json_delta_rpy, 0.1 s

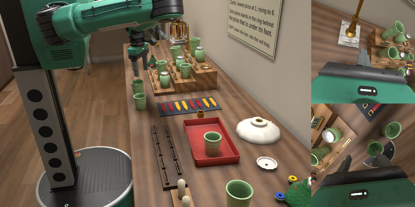R 368 -60 897, 3 -1 -100, -57 -82 -1, 77. L 560 358 944, 66 -26 -70, -9 -96 27, 0. Base. Camera 295 -1222 1313, 10 89 -46, 99 -14 -6

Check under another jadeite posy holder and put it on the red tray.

{"right": {"position": {"x": -6.1, "y": -7.6, "z": -4.6}, "rotation": {"roll": 0.2, "pitch": 0.2, "yaw": -1.7}}, "left": {"position": {"x": -0.2, "y": -0.4, "z": 0.2}, "grip": 0.01}}
